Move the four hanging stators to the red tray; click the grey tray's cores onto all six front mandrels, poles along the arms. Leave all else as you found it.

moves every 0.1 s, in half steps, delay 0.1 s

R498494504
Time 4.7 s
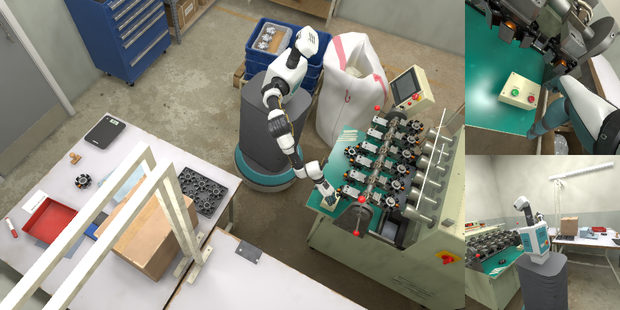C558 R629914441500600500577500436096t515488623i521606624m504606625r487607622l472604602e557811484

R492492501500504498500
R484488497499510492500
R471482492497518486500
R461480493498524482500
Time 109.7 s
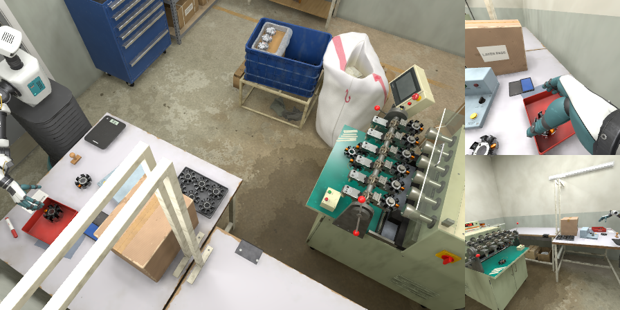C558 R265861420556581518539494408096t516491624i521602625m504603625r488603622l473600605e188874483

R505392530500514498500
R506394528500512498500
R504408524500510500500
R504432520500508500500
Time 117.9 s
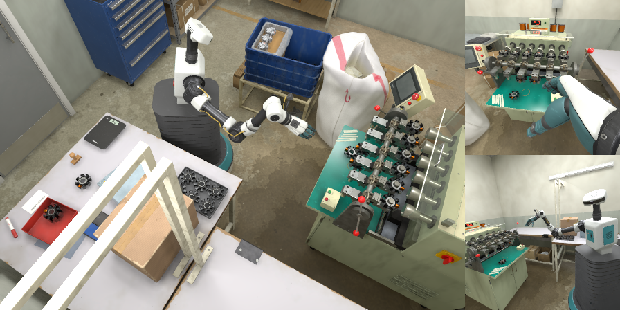C558 R600836500542581542577493437096t516491624i521602625m504603625r488603622l473600605e519864512

B543474514
B542475514
B540477513
B537479512
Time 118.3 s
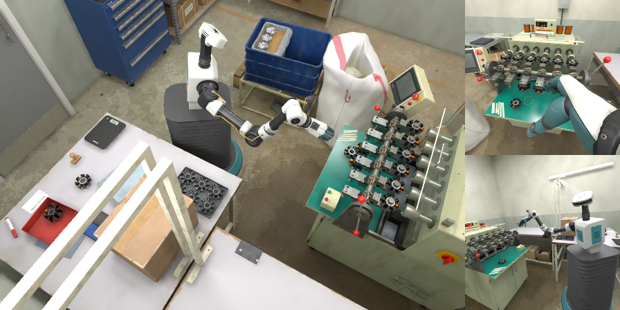C558 R622836497540581544580493440096t516491624i521602625m504603625r488603622l473600605e541864506

B535480511
B532481511
B530482510
B527483509
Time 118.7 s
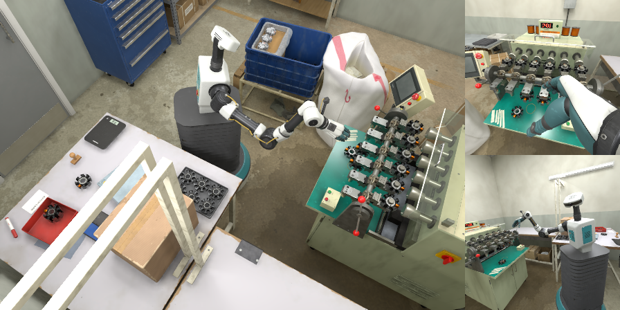C558 R640836497538581545582493443096t516491624i521602625m504603625r488603622l473600605e558864502

B525485508
B523487508
B520488507
B517490506
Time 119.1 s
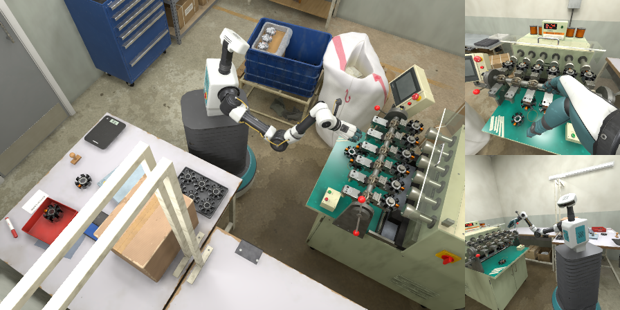C558 R653836496537581546583493445096t516491624i521602625m504603625r488603622l473600605e570864500

B513492504
B511494503
B508495503
B505497502
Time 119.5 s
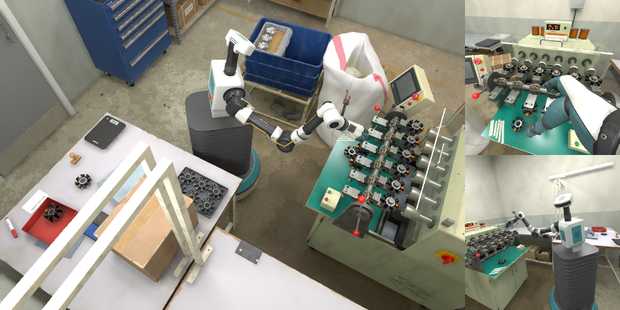C558 R660836496537581546584493446096t516491624i521602625m504603625r488603622l473600605e576864498

B502498501
hold
hold
hold
